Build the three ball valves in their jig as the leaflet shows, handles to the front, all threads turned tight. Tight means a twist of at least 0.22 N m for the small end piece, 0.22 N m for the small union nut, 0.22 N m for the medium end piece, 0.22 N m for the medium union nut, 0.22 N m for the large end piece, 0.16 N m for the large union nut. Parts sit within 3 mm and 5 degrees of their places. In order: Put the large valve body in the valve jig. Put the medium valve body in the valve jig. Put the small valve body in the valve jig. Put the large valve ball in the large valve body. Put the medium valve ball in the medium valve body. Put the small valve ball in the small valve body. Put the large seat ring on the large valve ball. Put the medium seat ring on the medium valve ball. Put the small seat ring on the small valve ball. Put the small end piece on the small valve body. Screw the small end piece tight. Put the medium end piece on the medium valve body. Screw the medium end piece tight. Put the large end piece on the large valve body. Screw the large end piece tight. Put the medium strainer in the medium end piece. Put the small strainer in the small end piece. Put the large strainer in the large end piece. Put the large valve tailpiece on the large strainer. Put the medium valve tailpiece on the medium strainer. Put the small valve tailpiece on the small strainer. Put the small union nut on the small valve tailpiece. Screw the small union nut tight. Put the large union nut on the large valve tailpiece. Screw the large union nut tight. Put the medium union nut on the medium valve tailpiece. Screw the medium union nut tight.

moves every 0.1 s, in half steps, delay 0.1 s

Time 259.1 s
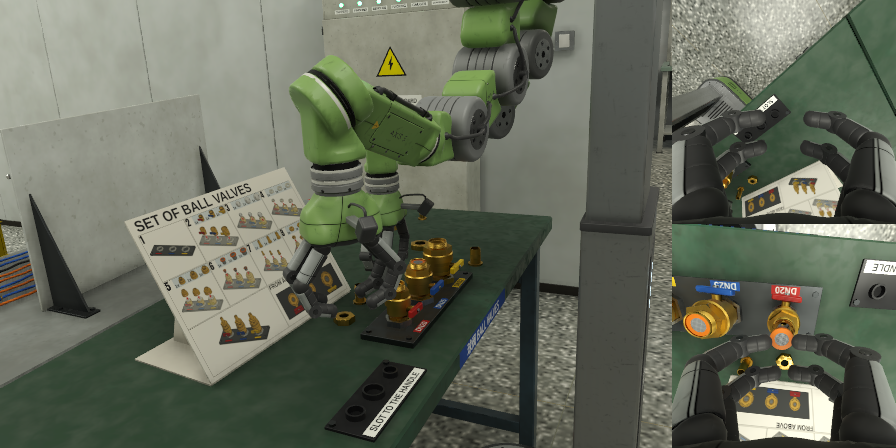C517 R517609512500600500461500408018t519481631i518515630m482511629r482489629e574550565 L500585421500600500406500467037t519527630i518474631m482474630r482526631e543542482

R500502498
R500506498t500504498i500496499
R500510500
R502512500500500500500
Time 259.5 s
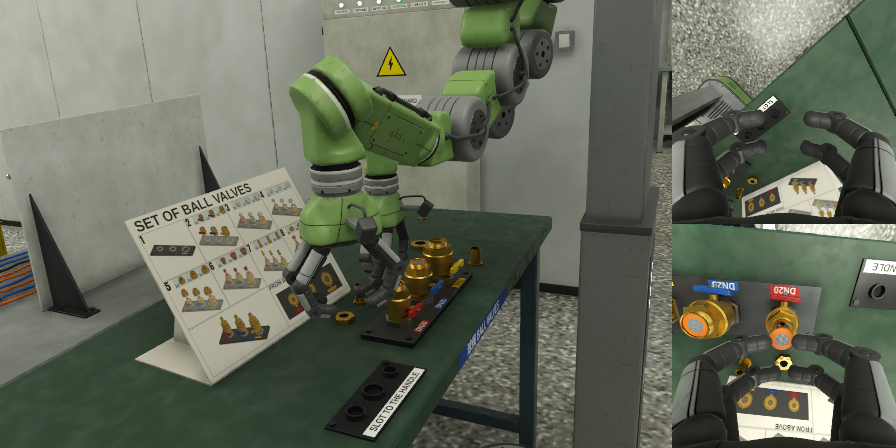C517 R517610512500600500461500408018t519481631i518516631m482511629r482489629e574550565 L499586421500600500406500467037t519527630i518474631m482474630r482526631e543542482

R502512500
R502512500
R501512502
R501512502
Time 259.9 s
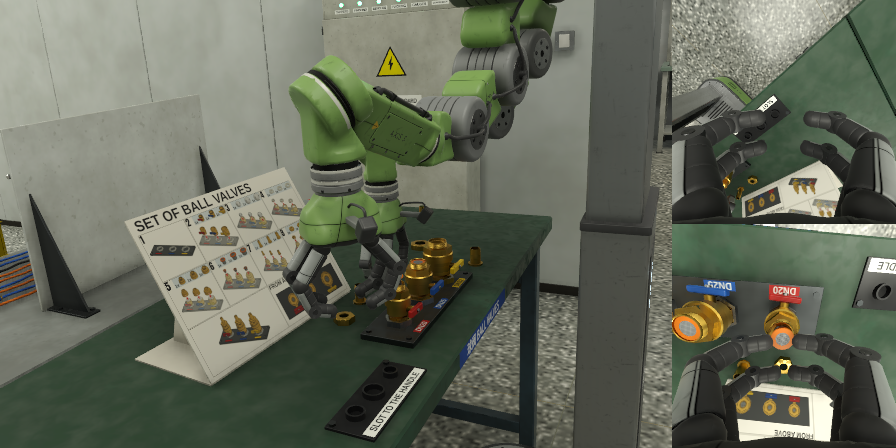C517 R517613512500600500461500408018t519482631i518516631m482511629r482489629e574550564 L499586421500600500406500467037t519527630i518474631m482474630r482526631e543542482

R504512501
R502512500i500494497
hold
hold
